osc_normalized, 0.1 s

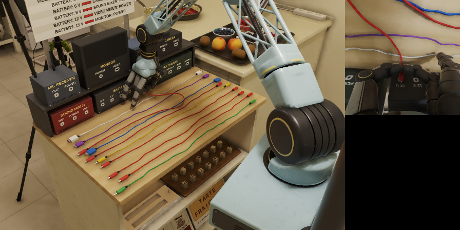R 791 -271 42, 13 3 -99, 11 99 4, 0, tips 0 -13 158, 30 95 177, 0 8 161, -30 95 176. Camera -56 687 832, 48 -66 -59, -81 -59 0

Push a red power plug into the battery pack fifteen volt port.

[-0.051, 0.004, -0.013, 0.006, 0.030, -0.015, 1.00, 0.000, -0.012, 0.013, 0.000, 0.000, 0.000, 0.000, 0.025, 0.019, 0.000, 0.000, 0.000]
